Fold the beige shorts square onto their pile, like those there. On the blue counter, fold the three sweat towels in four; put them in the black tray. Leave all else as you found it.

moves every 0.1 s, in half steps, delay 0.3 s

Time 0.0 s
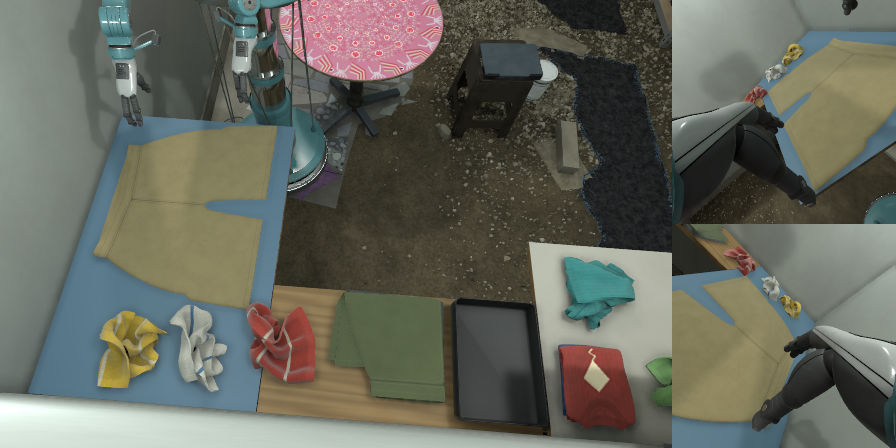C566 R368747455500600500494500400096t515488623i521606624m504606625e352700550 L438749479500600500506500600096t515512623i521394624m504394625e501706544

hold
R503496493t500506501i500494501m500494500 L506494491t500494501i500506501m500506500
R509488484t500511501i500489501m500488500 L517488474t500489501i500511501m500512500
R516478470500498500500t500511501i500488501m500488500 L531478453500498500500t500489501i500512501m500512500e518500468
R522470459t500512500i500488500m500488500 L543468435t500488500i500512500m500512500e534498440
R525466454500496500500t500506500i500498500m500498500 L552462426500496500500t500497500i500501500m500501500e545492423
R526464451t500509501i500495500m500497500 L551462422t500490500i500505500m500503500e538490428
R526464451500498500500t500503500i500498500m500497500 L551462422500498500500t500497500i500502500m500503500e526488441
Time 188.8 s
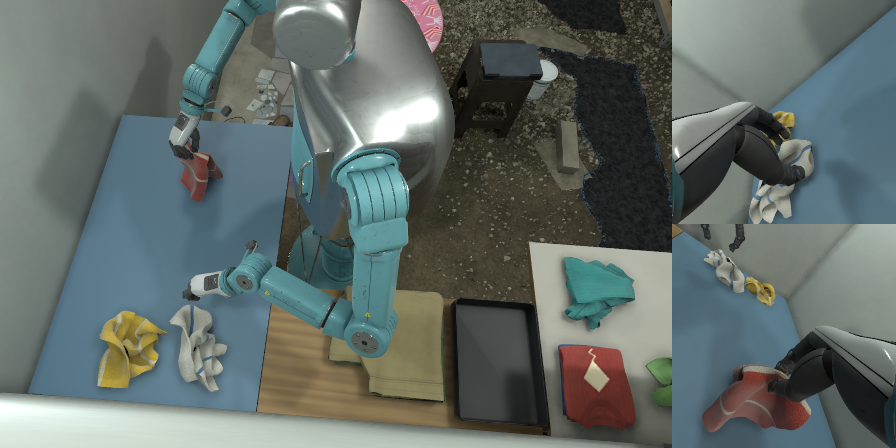C566 R399762425492599490438487422004t515529625i521547625m508550626e452694508 L425767325483599499598517510048t515485625i521422626m504422626e522721294

R497468497m497488493
R500476498498500502500
Rt504535486
R500496500m502487493
hold
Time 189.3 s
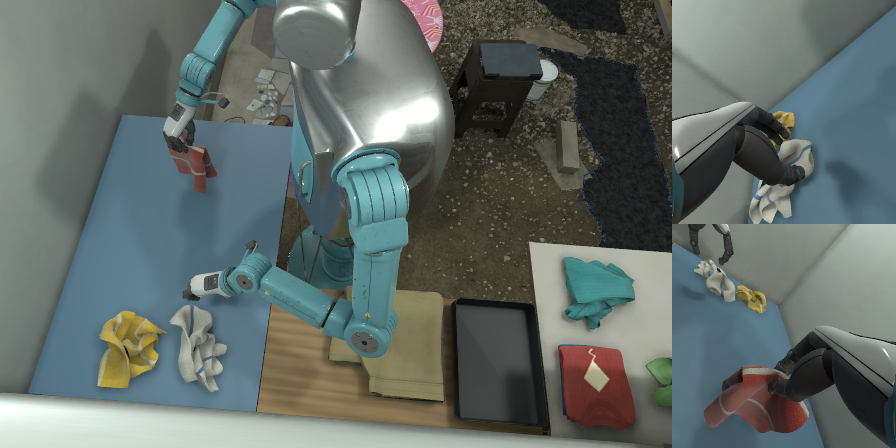C566 R399753425490599487437484424004t514530625i521547625m504550626e453691511 L425767325483599499598517510048t515485625i521422626m504422626e522721294

hold
hold
hold
hold
hold
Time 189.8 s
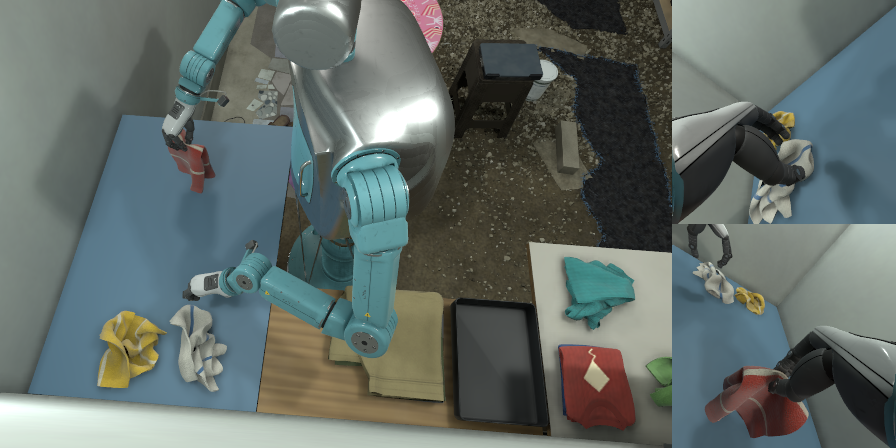C566 R399752425489599487438483424004t514530625i521547625m506550626e453690511 L425767325483599499598517510048t515485625i521422626m504422626e522721294

hold
hold
hold
hold
hold
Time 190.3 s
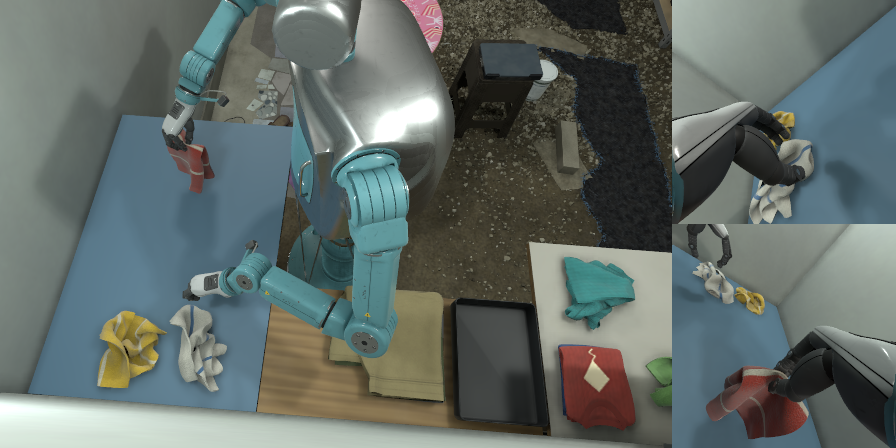C566 R399752425489599487438483424004t515530625i521547625m507550626e453690511 L425767325483599499598517510048t515485625i521422626m504422626e522721294

hold
hold
hold
hold
hold
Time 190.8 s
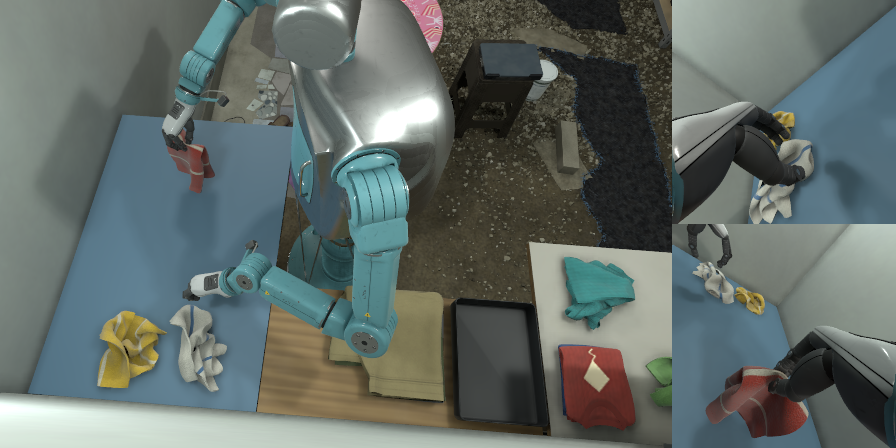C566 R399752425489599487438483424004t515530625i521547625m507550626e453690511 L425767325483599499598517510048t515485625i521422626m504422626e522721294

hold
hold
hold
hold
hold
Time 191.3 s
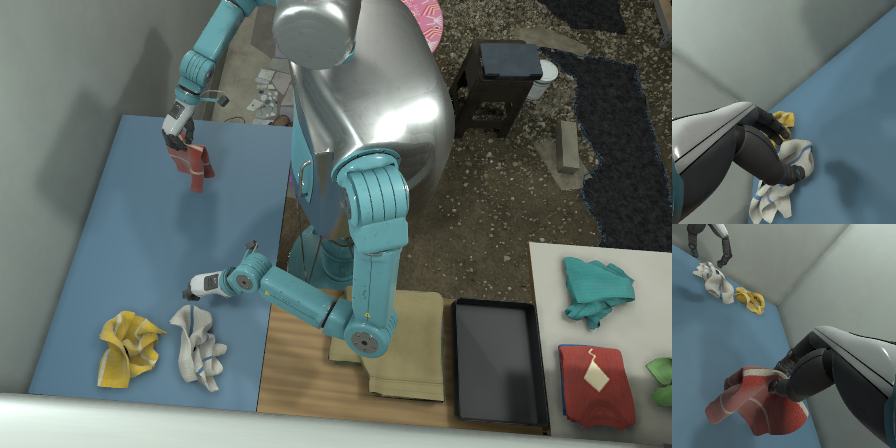C566 R399752425489599487438483424004t515530625i521547625m507550626e453690511 L425767325483599499598517510048t515485625i521422626m504422626e522721294

hold
hold
hold
hold
hold
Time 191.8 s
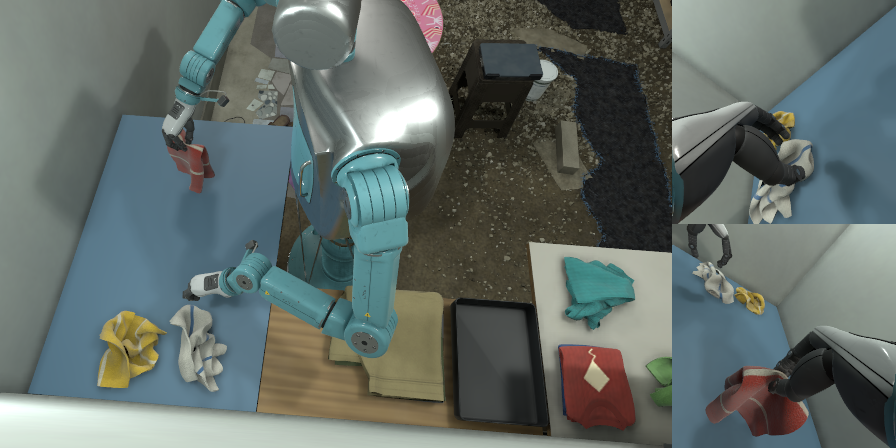C566 R399752425489599487438483424004t515530625i521547625m507550626e453690511 L425767325483599499598517510048t515485625i521422626m504422626e522721294

R494500493500502500500
R486500484498504500500
R478502476498506500500
R475502469498506502500
R472502465498506502500
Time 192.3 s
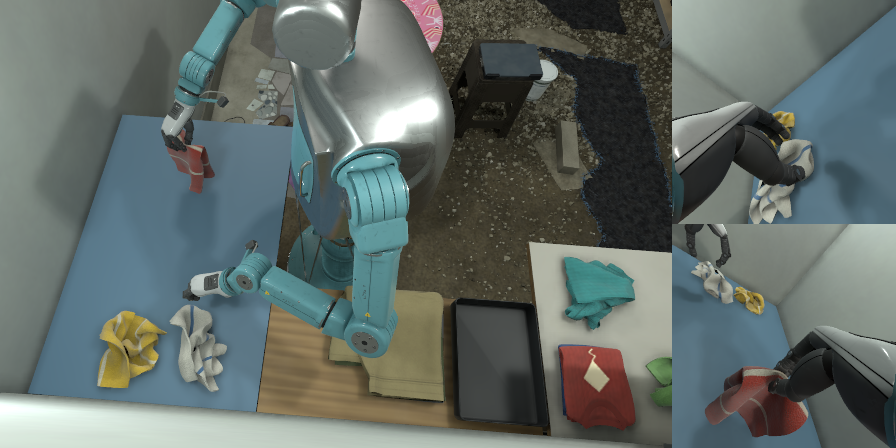C566 R397752423489598487436483425004t514530625i521547625m507550627e452692509 L425767325483599498598517510048t515485625i521422626m504422626e522721294

R472502465498508502500
R472502467500508502500
R472502467498508502500
R472502465498506502500
R472502465498508500500
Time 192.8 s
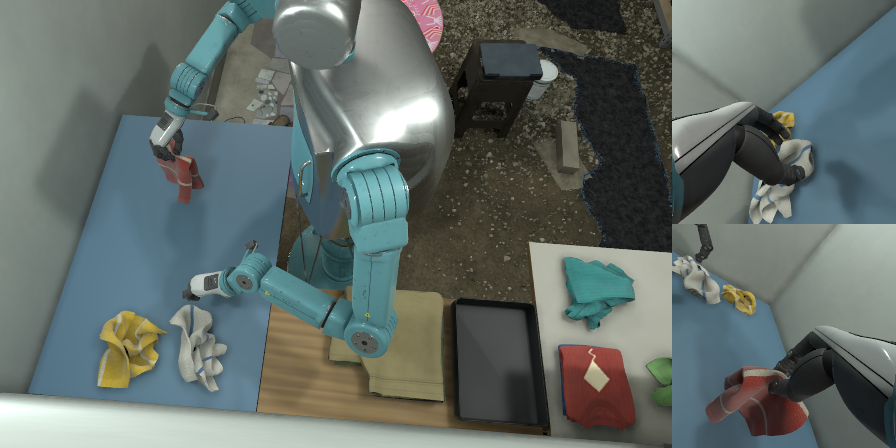C566 R390753415487598487432481429004t514530625i521547625m507550627e448699501 L425767325483599498598517510048t515485625i521422626m504422626e522721294

R472502467498508500500
R472502467498506502500e482512465
R478502474498506502500
R486502481
R492500490
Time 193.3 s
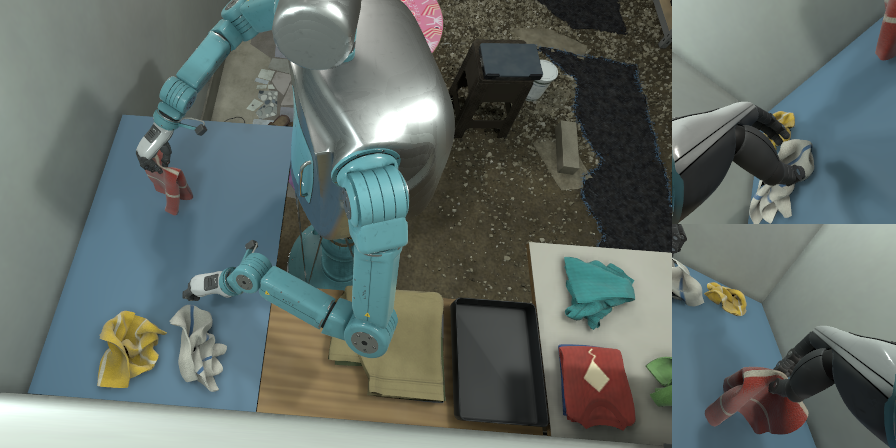C566 R383753406485598486428480434004t514530625i521547625m507550627e443704491 L425767325483599498598517510048t515485625i521422626m504422626e522721294

hold
hold
hold
R503506503
R505514505
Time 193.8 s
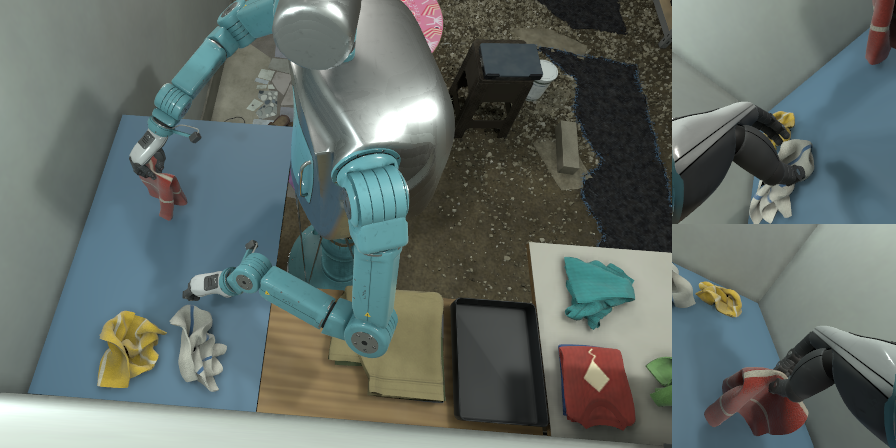C566 R381754403485598486427479435004t514530625i521547625m507550627e442705488 L425767325483599499598517510048t515485625i521422626m504422626e522721294

R510522508498502502500
R515526511
R517526515498500502500
R518526517498498502500
R520524516499500504500
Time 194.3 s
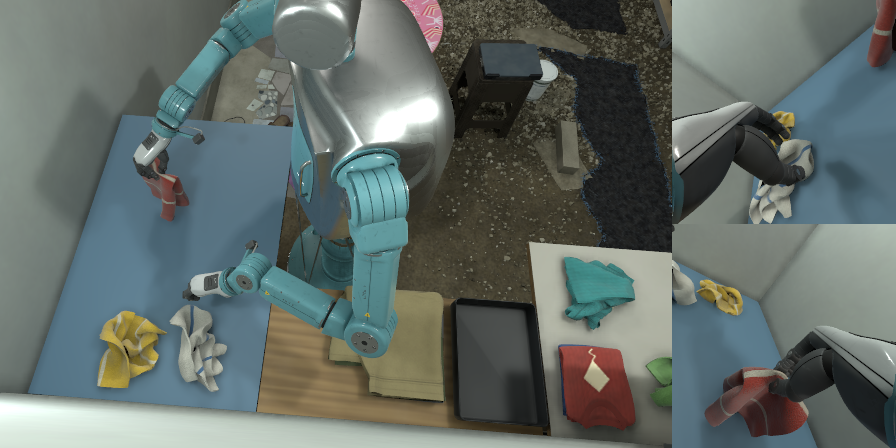C566 R382758404484598485426478436004t514530625i521547625m507550627e445707489 L425767325483599499598517510048t515485625i521422626m504422626e522721294

R522524518498500502500
R522520518497500503500
R523518520497500505500
R525516521497500505500
R525514521497500503500
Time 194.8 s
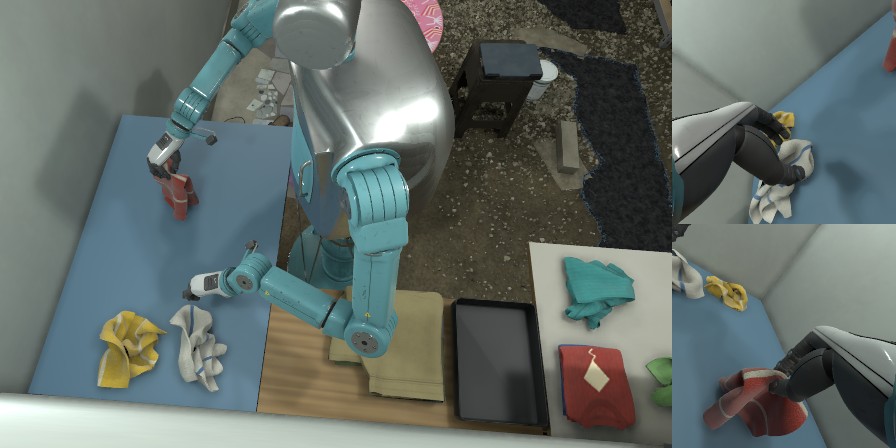C566 R388764409481597484427475436004t514530625i521547625m507550627e451709494 L425767325483599499598517510048t515485625i521422626m504422626e522721294

R523514522497500503500
R523516522
R523518522497500503500
R523520520497500503500
R523522520497500505500
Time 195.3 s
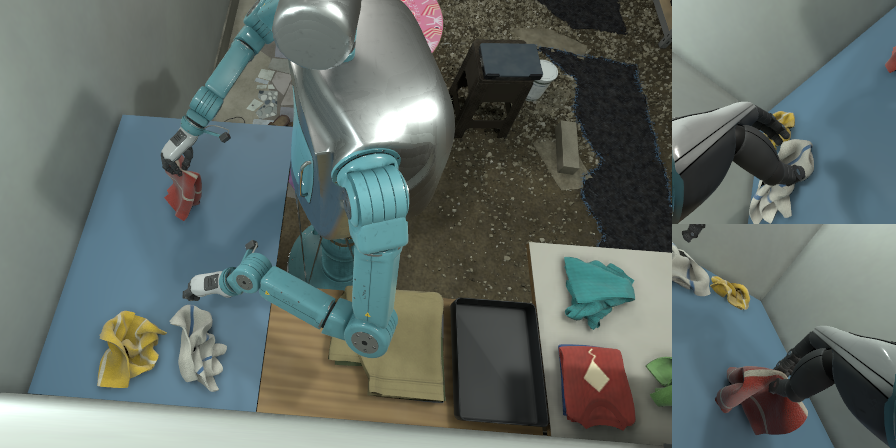C566 R394768414478596481428471437004t514530625i521547625m507550627e459710499 L425767325483599499598517510048t515485625i521422626m504422626e522721294

R522522518
R520522518498500502500
R520522518497500503500
R520524518497500503500
R520524518497500505500
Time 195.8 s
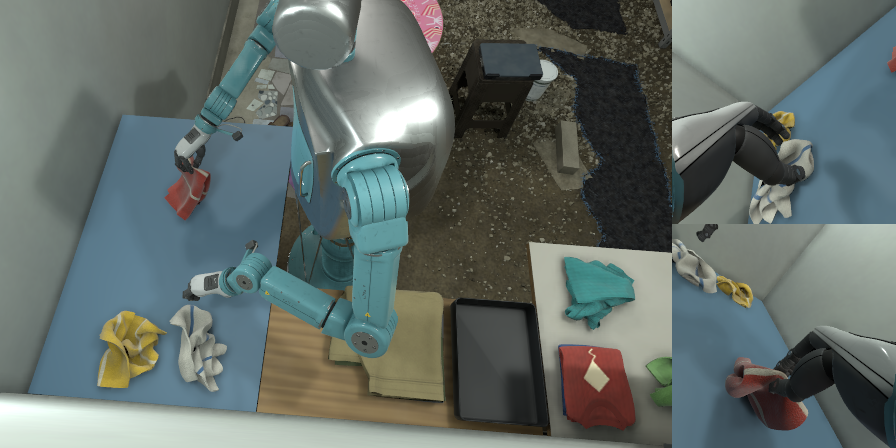C566 R399773419476595479429468438004t514530625i521547625m507550627e467712502 L425767325483599499598517510048t515485625i521422626m504422626e522721294

R520524518
R520524518498500502500
R520524516497500503500
R520524516497500503500
R520522518497500505500
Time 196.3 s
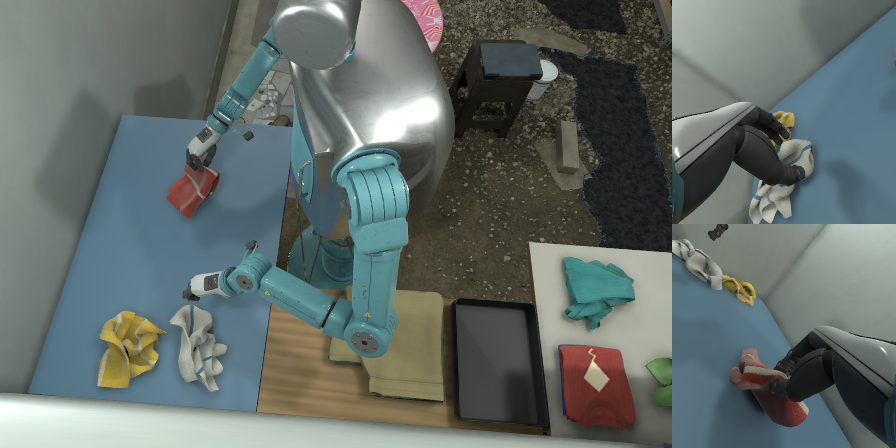C566 R405779424473594477430465438004t514530625i521547625m507550627e475714503 L425767325483599499598517510048t515485625i521422626m504422626e522721294

R520522518
R523524520497500505500
R522522518
R522522518497500505500
R520520518495500505500
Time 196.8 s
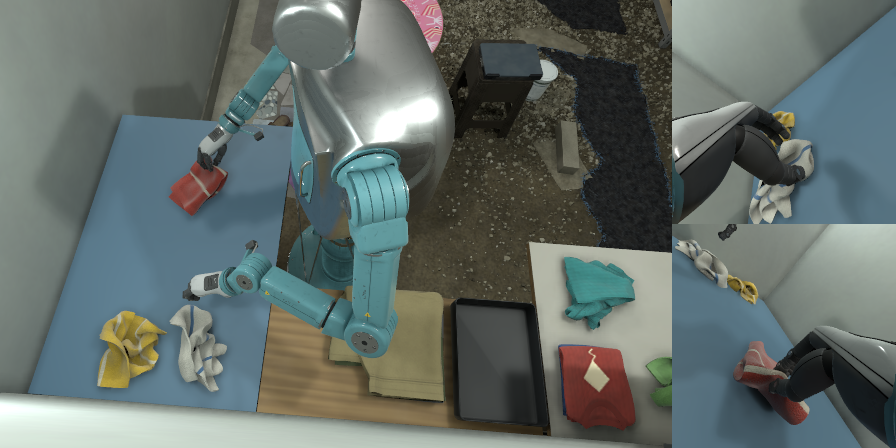C566 R410785429470592474431461439004t514530625i521547625m507550627e485717502 L425767325483599499598517510048t515485625i521422626m504422626e522721294

R521522520
R521522520497500505500
R521522520497500505500
R522522518497500505500
R517516515497500503500
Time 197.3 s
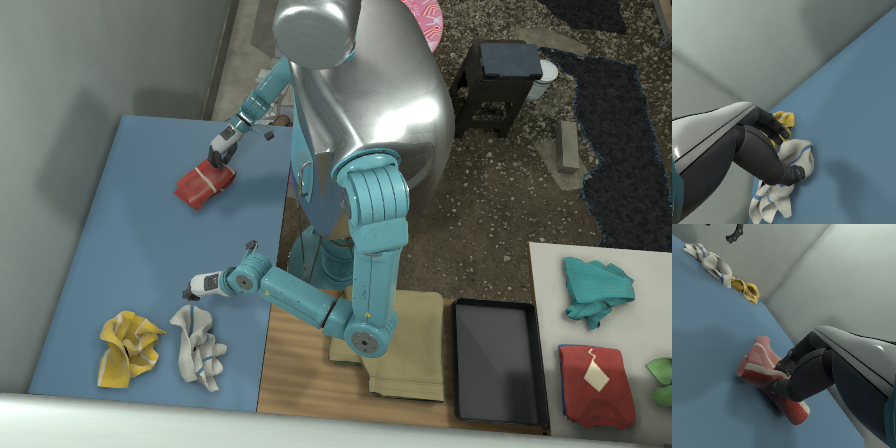C566 R416791434467590471433456441004t514530625i521547625m507550627e494719499 L425767325483599499598517510048t515485625i521422626m504422626e522721294

R512512510497500503500
R505506505
R502504502
hold
hold
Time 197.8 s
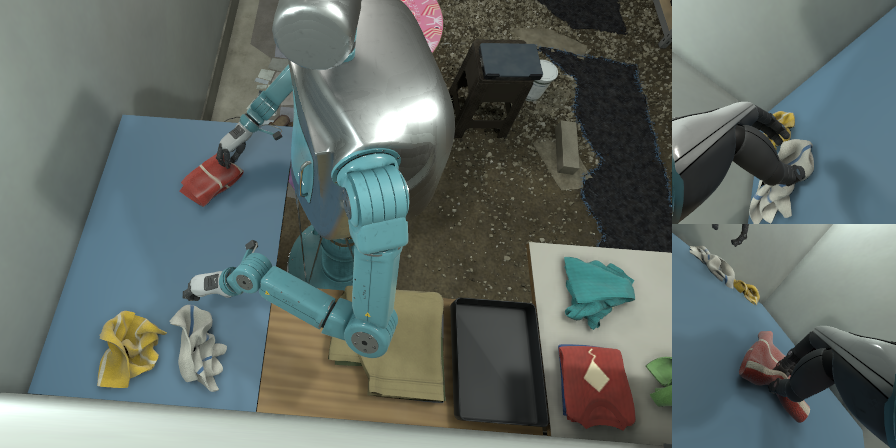C566 R419795437464588469434453442004t514530625i521547625m507550627e499720497 L425767325483599499598517510048t515485625i521422626m504422626e522721294

hold
R502500502498500502500
R505502503495500505500
R505504505491500508500
R506502507490500512500
R508502507488500513500
R508504509488500513500e516514472
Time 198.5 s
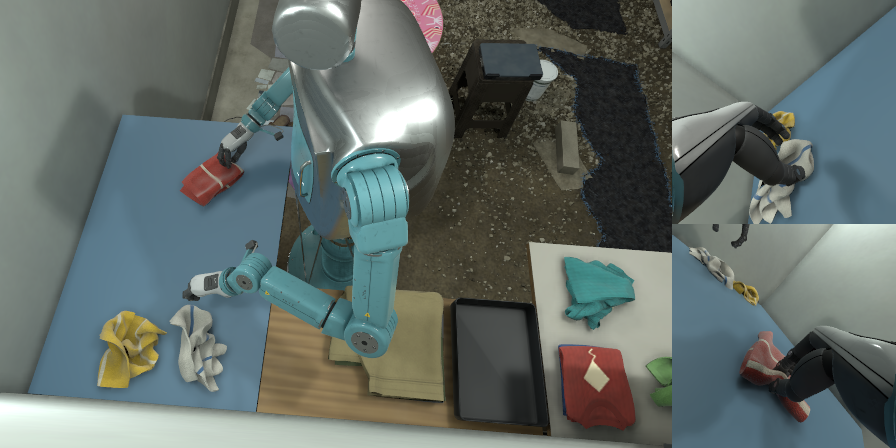C566 R420795437462586467435450443004t514530625i521547625m507550627e501721495 L425767325483599499598517510048t515485625i521422626m504422626e522721294

R508504509488500513500
R509504506488500513500
R508504507488500513500
R508504507488500513500
R508504509488500513500
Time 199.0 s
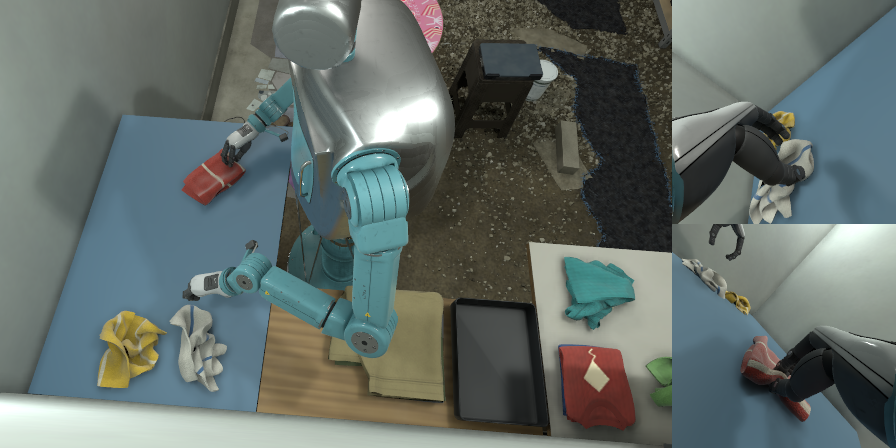C566 R422795439452577458442436449004t513530625i521547625m507551627e504724489 L425767325483599499598517510048t515485625i521422626m504422626e522721294

R508502507488500513500
R505502505492500510500
R505502503493500508500
hold
R500500502498500502500
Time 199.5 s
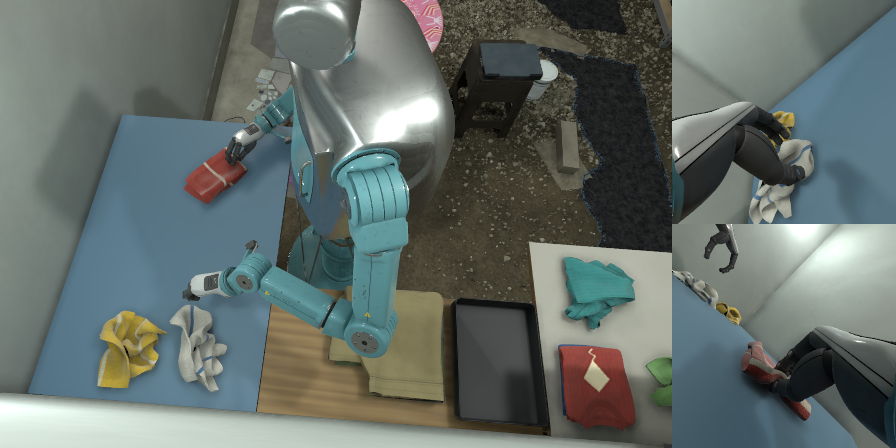C566 R423796440445567451449426456004t513530625i521548625m507551627e503727484 L425767325483599499598517510048t515485625i521422626m504422626e522721294

hold
hold
hold
R500498500t505530488i497484492m498488493
R500496500t503514495i499502499m498503497
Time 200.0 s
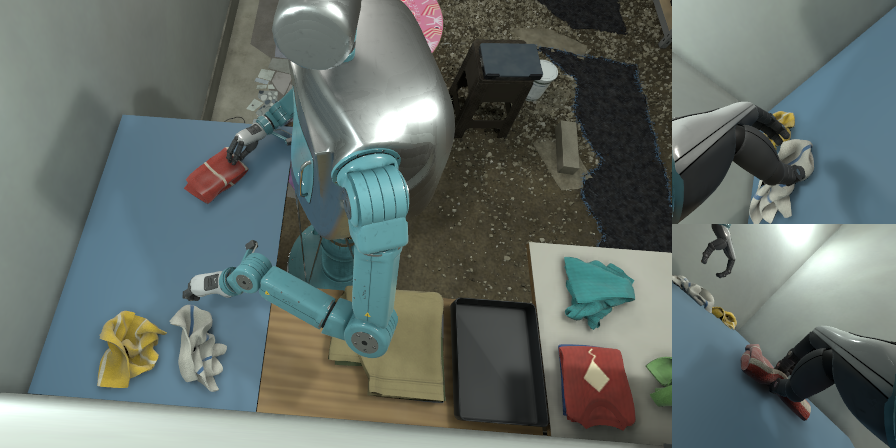C566 R424796441443565450451424458004t513531625i521548625m507551627e502727483 L425767325483599499598517510048t515485625i521422626m504422626e522721294

R500494500t502494499i500522502m498518498
R500492500t502486500i500529501m501522500
R500492500t502482501i499524499m500518499
R500492500t501488500i499513498m500512499
R500492500t500496500i499503499
R500494500m500503500
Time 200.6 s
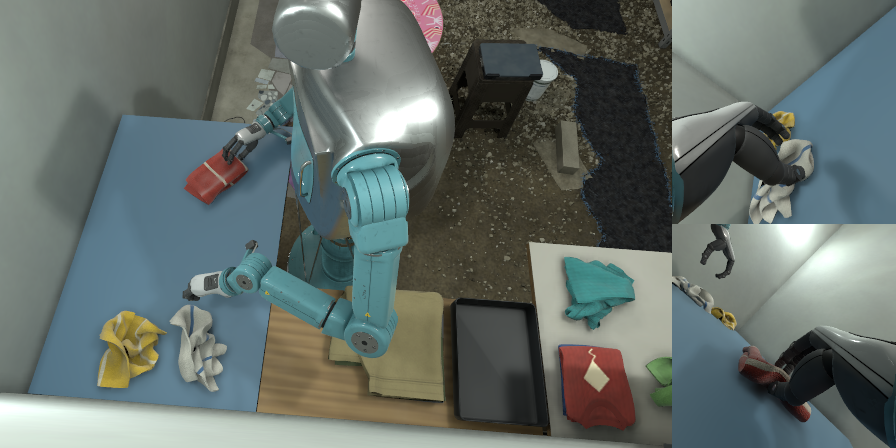C566 R424794441443565450451424457041t515518625i521576626m504573626e503727484 L425767325483599499598517510048t515485625i521422626m504422626e522721294

Rt500501500
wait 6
R507494505
R517488513
R525478521
R528470525502500498500
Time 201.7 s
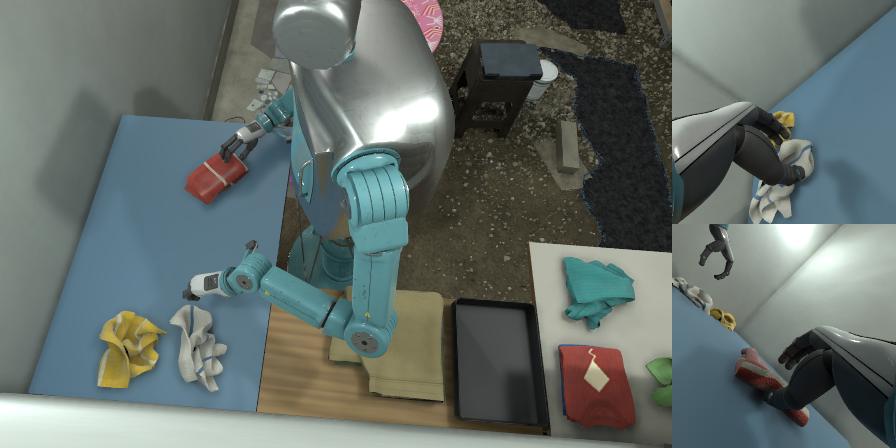C566 R424793441443564449451424458045t515517624i521577625m504577625e505726485 L425767325483599499598517510048t515485625i521422626m504422626e522721294

R518470519507500492500
R508476509514500487500
R500478502517498482500
R500480500518498480500
R500480498518500480500
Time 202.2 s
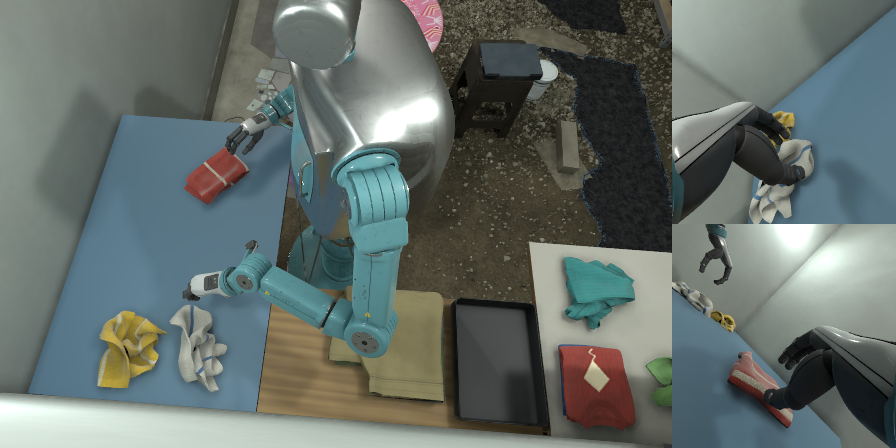C566 R429786446446570453447429454045t515517624i521577625m504577625e513719493 L425767325483599499598517510048t515485625i521422626m504422626e522721294

R500480498516500480500
R498484498515500485500
R498488498510500488500
R500494500505500493500
R500498500502500498500
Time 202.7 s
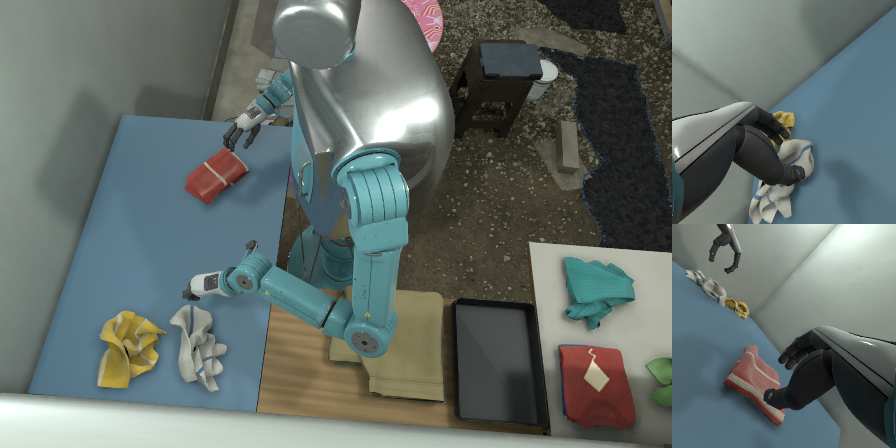C566 R430782446459584464437445444045t515517624i521577625m504577625e512710505 L425767325483599499598517510048t515485625i521422626m504422626e522721294

R500500500
hold
hold
R496504499502500498500t500498500i500501500m500501500
R491508498505500495500
R485514495509500492500
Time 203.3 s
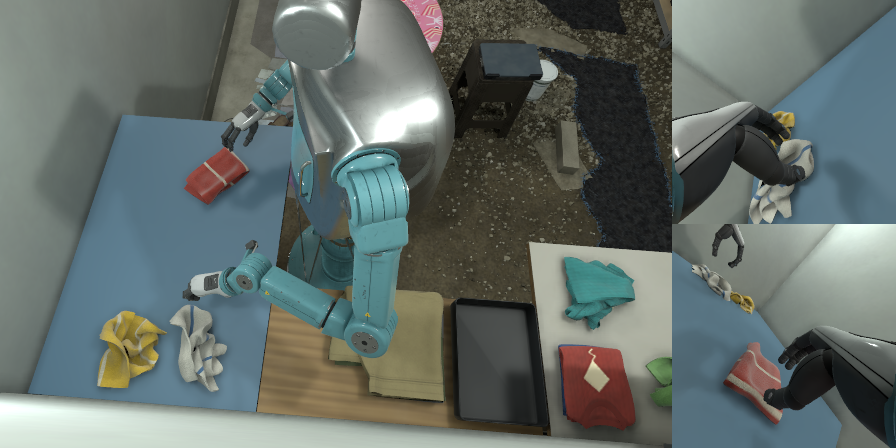C566 R430781446463587467435450442045t515517624i521577625m504577625e510709507 L425767325483599499598517510048t515485625i521422626m504422626e522721294

R481518496512500487500m500501500
R481520496513500485500
R481520496513500485500
R482522494513500485500
R487524495513500485500
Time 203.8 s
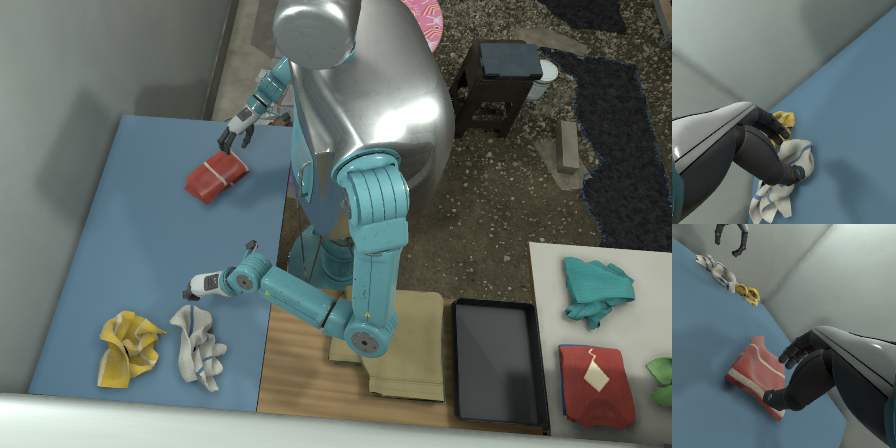C566 R426785445471592474431461439048t515515624i521578625m504578625e501709509 L425767325483599498598517510048t515485625i521422626m504422626e522721294

R491524498510500490500
R494526499
R497528497
R497526497
R500522498
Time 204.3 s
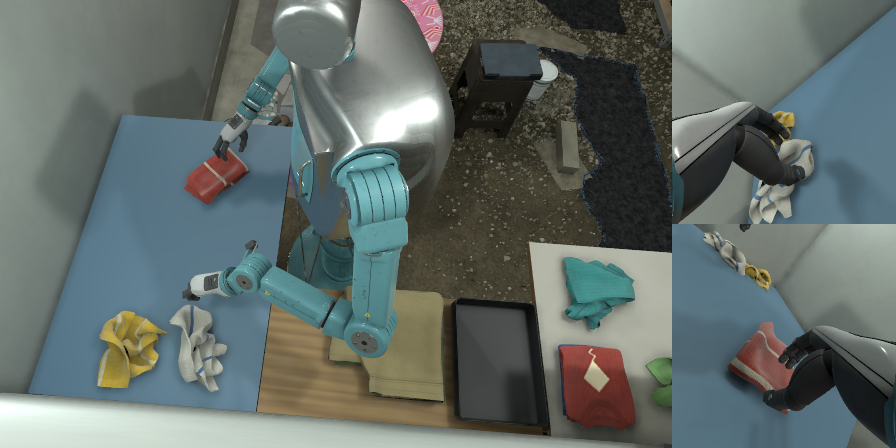C566 R423792445480597483428474436048t515515624i521578625m504578625e490709510 L425767325483599498598517510048t515485625i521422626m504422626e522721294

R500516498
hold
hold
R500500500
hold
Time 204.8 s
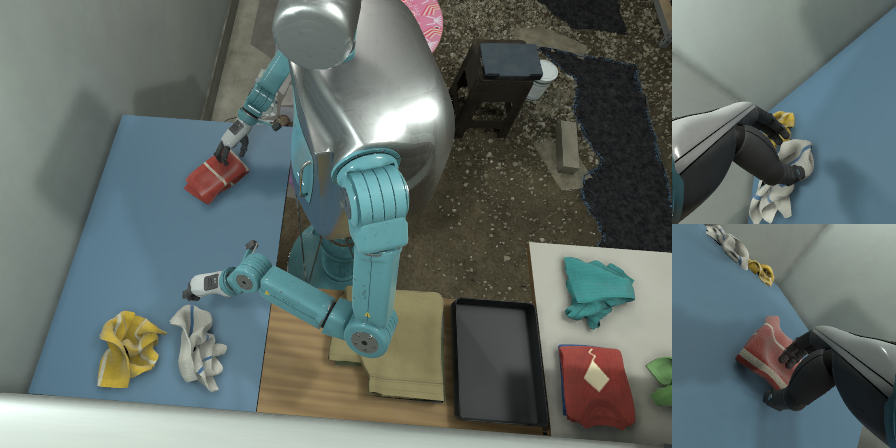C566 R423797444480596483428474436048t515515624i521578625m504578625e490712507 L425767325483599499598517510048t515485625i521422626m504422626e522721294

hold
R502502502t500505500i500495500m500495500
hold
R503502503t500505500m500495500
R503502503t500504500i500496500m500495500
R505502503t500504500i500496500m500495500
R505502503i500496500m500495500
R503502503t500504500i500496500m500495500
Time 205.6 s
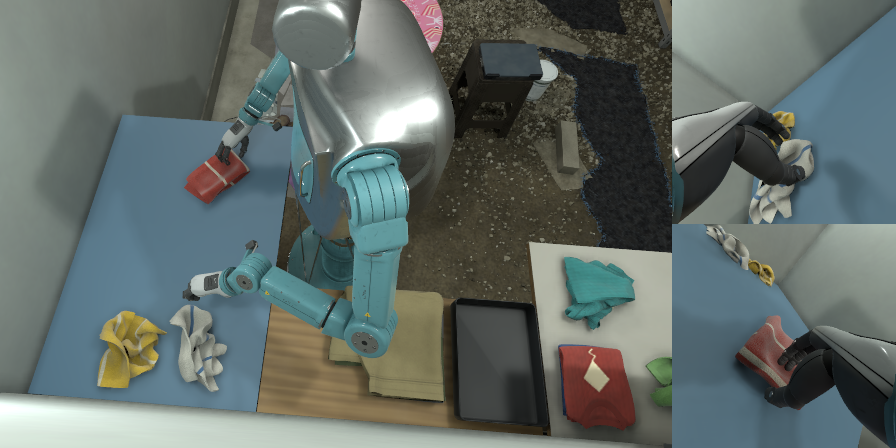C566 R423797444480596483428474436037t515520624i521573625m504573625e490712507 L425767325483599499598517510048t515485625i521422626m504422626e522721294

R503502505t500504500i500495500m500495500
R503502505t500504500m500495500
R505502503t500504500i500495500m500494500
R505504503t500504500i500495500m500494500
R505504503t500504500i501495500m500494499
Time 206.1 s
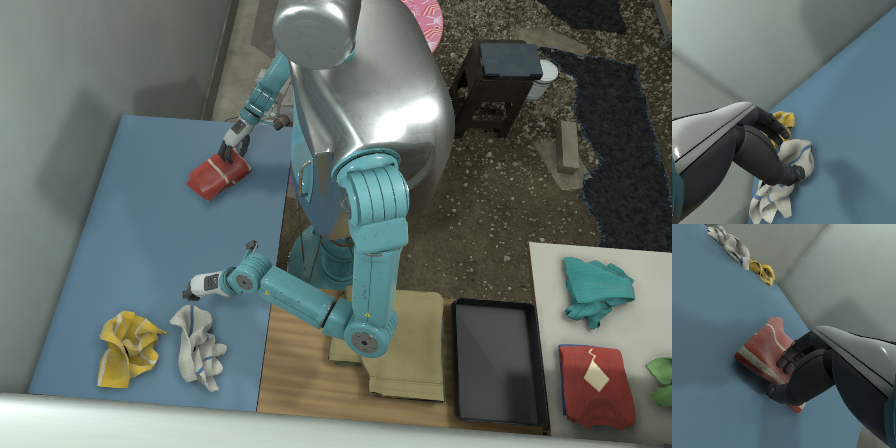C566 R424797445480596483428473436026t515525624i521567625m504567626e491712507 L425767325483599499598517510048t515485625i521422626m504422626e522721294

R505504503t500504500i501494500m500493499
R505504503502500498500t500504500i500494500
R505504505t500505500i500494500m500494500
Rt500505500i500493500m500499500
R505506505t500506500i500492499
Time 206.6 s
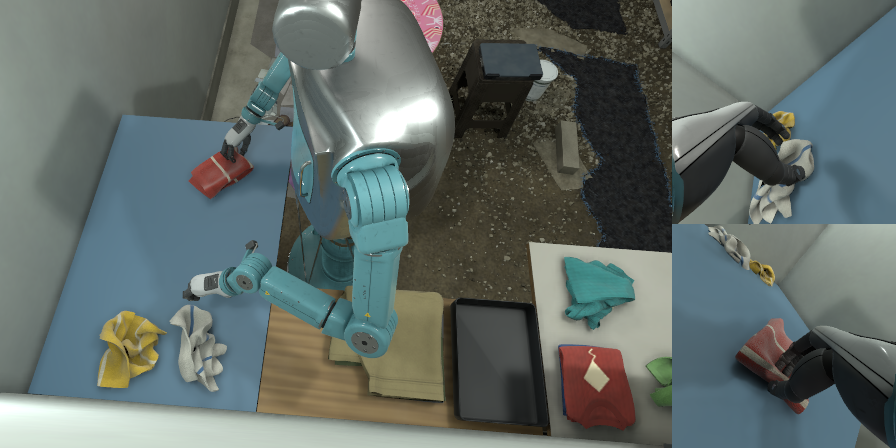C566 R425797446480596483428474436016t515530625i521561626m504560626e492712507 L425767325483599499598517510048t515485625i521422626m504422626e522721294

R505508505t500507500i500495499
Rt500504499i500494498m500497499
Rt501515495i499486495m500493497
Rt502525490i498478492m500488495
Rt503533485i497473488m500486494
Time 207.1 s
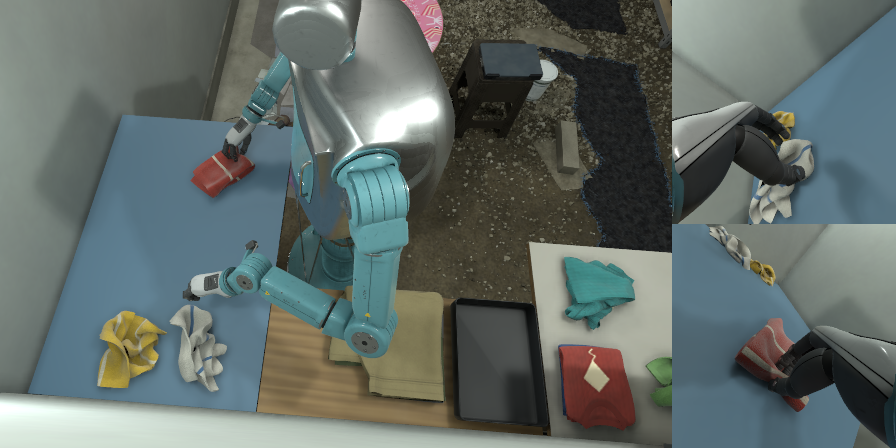C566 R426797447480596483428474436013t516532626i522559627m504561626e493711508 L425767325483599499598517510048t515485625i521422626m504422626e522721294

Rt503531486i498475489
Rm501489495
hold
hold
R501506504i499475489
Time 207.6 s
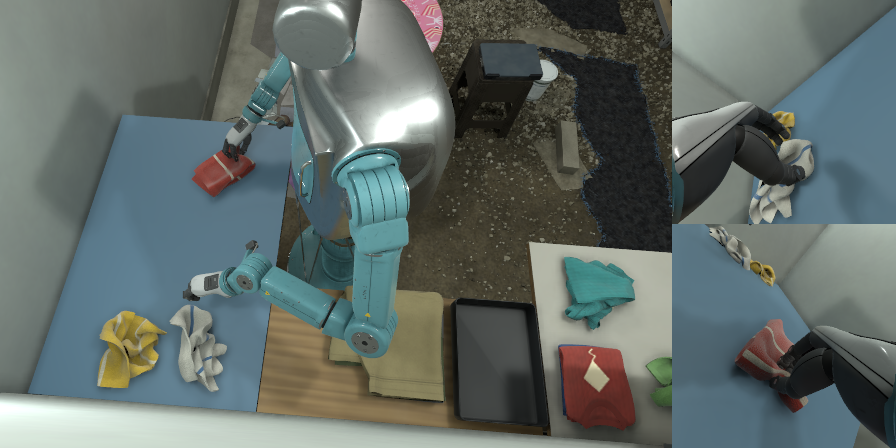C566 R426797446480596483428474436006t516536624i520556627m503557625e493711508 L425767325483599499598517510048t515485625i521422626m504422626e522721294

R498500500
R495490497
R490480490
R483470487
R478464482
R477464480
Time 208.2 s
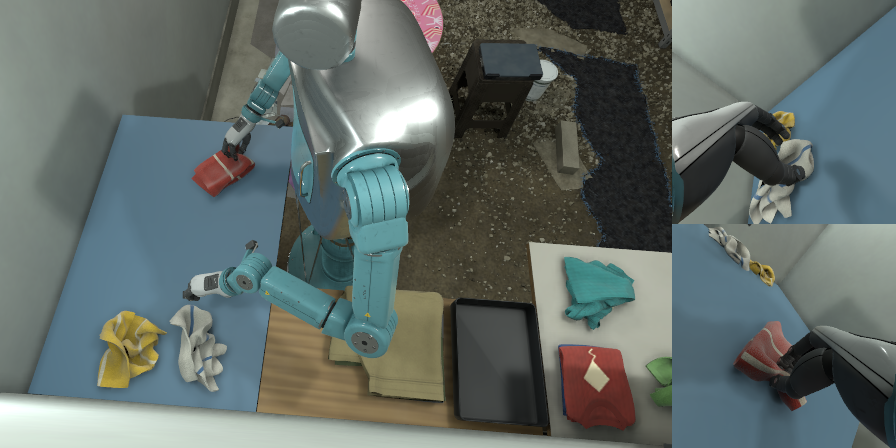C566 R425795446481597483427474436005t517536624i522556627m504557625e491710509 L425767325483599499598517510048t515485625i521422626m504422626e522721294

R479466480
R477464480
R477466478500502498500
R475468479
R475472477
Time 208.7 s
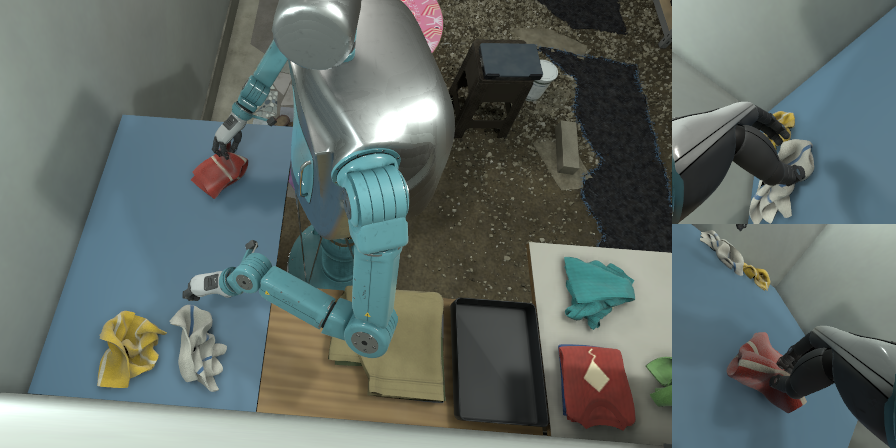C566 R420786441481597483428475436005t517536624i522556627m504557625e485707512 L425767325483599498598517510048t515485625i521422626m504422626e522721294

R475472477
R475472477500502500500
R475472477
R475472477
R475470477498502500500
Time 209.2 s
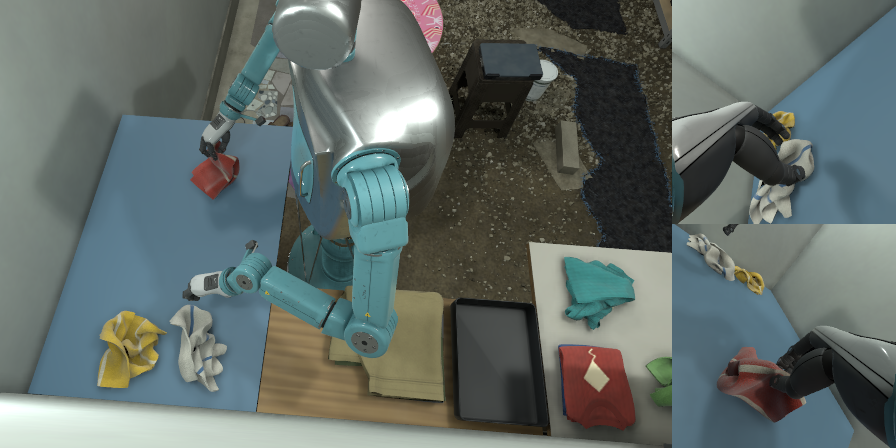C566 R413778435481597484426475437005t516536624i522556627m504557625e477705511 L425767325483599498598517510048t515485625i521422626m504422626e522721294

R477470476e474498493
R478470476500502500500e472498494
R479468478e476498493
R483466477500504500500e480500492
R485462477500506500500e481502490
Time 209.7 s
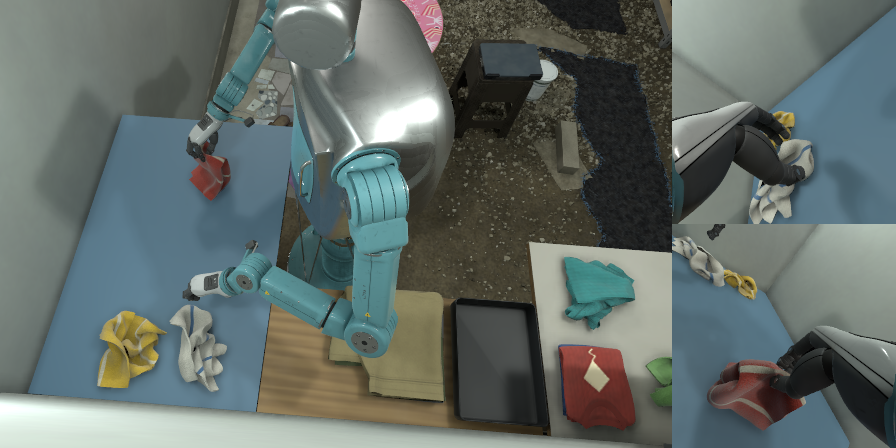C566 R406770429481597484425475439005t516536624i522556627m504557625e470705510 L425767325483599498598517510048t515485625i521422626m504422626e522721294

R485462479502506500500
R485462479502506498500
R486462481502508498500
R488462480502508498500
R490460480502508498500
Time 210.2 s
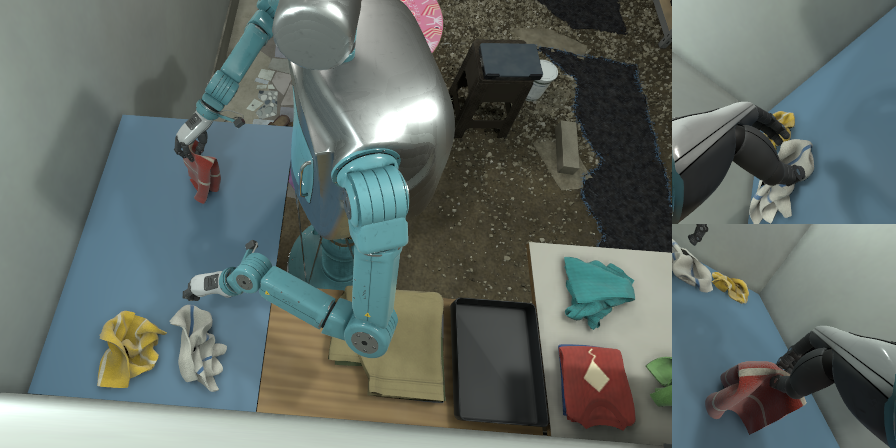C566 R402761423481597485422476442005t516536624i522555627m504557625e465705507 L425767325483599498598517510048t515485625i521422626m504422626e522721294

R490460482502508498500
R492462483502508498500
R493468487502506498500
R496476491502504500500
R499486494
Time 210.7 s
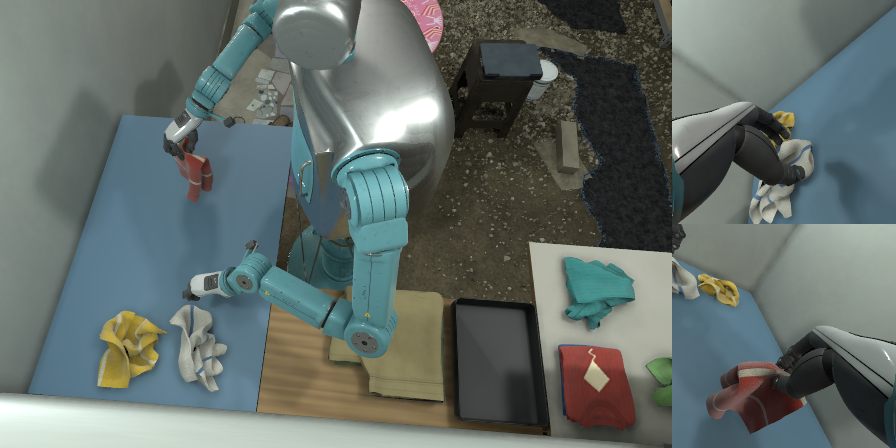C566 R399751418482598488418479447005t516536624i522555627m504557625e460707503 L425767325483599498598517510048t515485625i521422626m504422626e522721294

R500494498500502500500
hold
hold
hold
hold
